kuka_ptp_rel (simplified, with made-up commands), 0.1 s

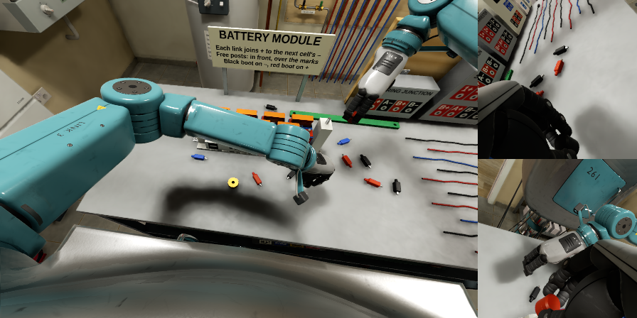R joints 90 34 -79 62 118 -109 -106, 483 -231 204, -1 0 -100, -78 62 1, 13, tips 15 32 124, 24 61 125, 5 60 125. L joints 76 2 -99 98 45 -54 44, 354 -155 63, 0 0 -100, -44 90 0, 13, tips 15 -33 124, 24 -61 125, 6 -61 125. Torso joints 358. Base. Camera 118 9 538, 51 7 -86, 14 -99 0

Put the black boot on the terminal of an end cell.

R: PTP_REL {A1 -0.06, A2 -2.16, A3 0.41, A4 -0.37, A5 -0.11, A6 0.72, A7 1.66}
R: GRIP(0.0)
L: PTP_REL {A1 2.24, A2 4.05, A3 -0.54, A4 1.63, A5 6.64, A6 3.50, A7 -9.02}
L: GRIP(0.0)
